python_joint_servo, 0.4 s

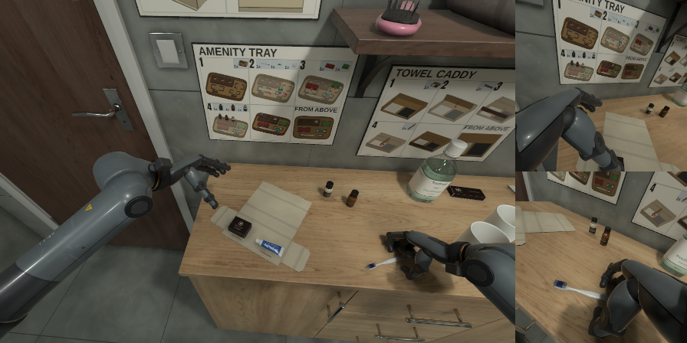R joints -25 59 2 124 68 -49 11, 422 -331 798, -11 32 -94, 98 19 -5, 21, tips 18 20 107, 26 72 108, 6 44 75, -13 40 66. L joints -1 53 -10 136 56 -54 59, 497 143 961, 0 -71 -71, -100 0 1, 96, tips 17 13 122, 29 -106 123, 6 -107 125, -18 -107 121. Torso joints 629. Base. Camera 130 8 1387, 70 7 -71, 10 -100 0
right.servo_j([-0.434, 1.035, 0.029, 2.160, 1.181, -0.863, 0.196])
right.gripper.move(0.021)
right.move_thumb(0.018, 0.020, 0.107)
right.move_index(0.026, 0.072, 0.108)
right.move_middle(0.006, 0.044, 0.075)
right.move_ring(-0.013, 0.040, 0.066)
left.servo_j([-0.017, 0.926, -0.179, 2.372, 0.978, -0.935, 1.030])
left.gripper.move(0.096)
left.move_thumb(0.017, 0.013, 0.122)
left.move_index(0.029, -0.106, 0.123)
left.move_middle(0.006, -0.107, 0.125)
left.move_ring(-0.018, -0.107, 0.121)
torso.move(0.629)
base.move(0.000, 0.000, 0.000)

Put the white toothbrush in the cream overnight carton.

right.servo_j([-0.430, 1.035, 0.026, 2.153, 1.185, -0.864, 0.192])
right.gripper.move(0.014)
right.move_thumb(0.018, 0.025, 0.108)
right.move_index(0.026, 0.067, 0.109)
right.move_ring(-0.013, 0.040, 0.067)
left.servo_j([-0.014, 0.926, -0.181, 2.370, 0.977, -0.937, 1.031])
left.move_index(0.029, -0.106, 0.124)
